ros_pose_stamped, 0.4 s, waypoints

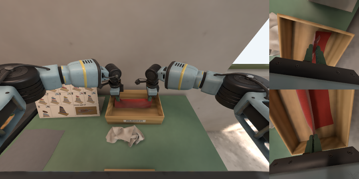R 559 -100 126, 0 0 -100, 100 1 0, 3. L 560 111 130, 1 0 -100, 100 1 1, 11. Base. Head 0 43. Camera 160 0 587, 73 0 -68, 0 -100 0
right_pose: {position: {x: 0.5589, y: -0.0997, z: 0.1262}, orientation: {x: -0.702, y: -0.712, z: 0.001, w: 0.000}}
right_gripper: {position: 0.0025}
left_pose: {position: {x: 0.5598, y: 0.1108, z: 0.1295}, orientation: {x: 0.703, y: 0.712, z: 0.003, w: 0.005}}
left_gripper: {position: 0.0115}
base: {forward: 0.0000, left: 0.0000, turn_left: 0.000}
head: {pan: -0.001, tilt: 0.752}

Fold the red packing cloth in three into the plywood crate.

right_pose: {position: {x: 0.5429, y: -0.0993, z: 0.1100}, orientation: {x: -0.703, y: -0.711, z: 0.002, w: 0.003}}
right_gripper: {position: 0.0036}
left_pose: {position: {x: 0.5437, y: 0.1125, z: 0.1130}, orientation: {x: 0.706, y: 0.708, z: 0.000, w: 0.004}}
left_gripper: {position: 0.0089}
base: {forward: 0.0001, left: 0.0002, turn_left: 0.000}
head: {pan: -0.001, tilt: 0.749}
